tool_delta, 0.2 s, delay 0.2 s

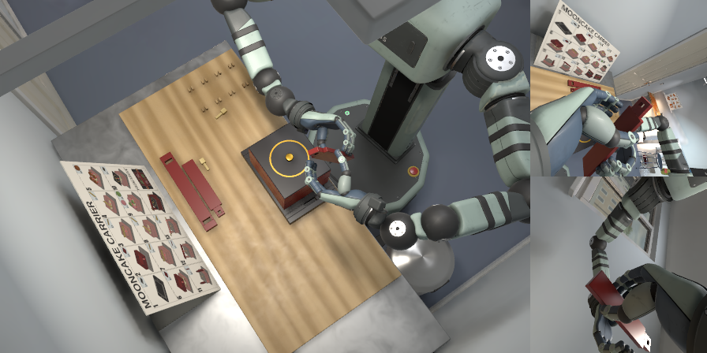R 134 1020 405, 23 0 -97, 84 -50 20, 31, tips 13 14 104, 18 58 105, 4 58 105, -10 58 102. L 91 943 361, -26 -12 96, 85 -49 16, 50, tips 12 -8 105, 18 -70 105, 3 -71 105, -10 -71 102. Base. Camera 1351, -3 94 33, 100 3 0

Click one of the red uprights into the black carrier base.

R500500500500500500485t500518496i500490498m500493498r500499500 L501500507500500500501t500500500i501500500m500500500r500500500 B500500500
